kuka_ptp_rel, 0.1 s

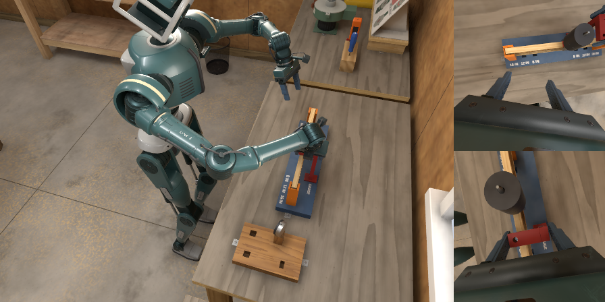R joints 76 19 -78 63 -86 75 -51, 573 -36 161, -1 42 -91, 100 2 0, 75. L joints 66 54 -58 122 -111 90 41, 455 196 241, 35 -13 -93, -34 -94 1, 72. Torso joints 484. Base. Camera 592 -898 1128, -24 61 -75, 94 33 -4

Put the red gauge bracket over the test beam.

R: GRIP(81.9)
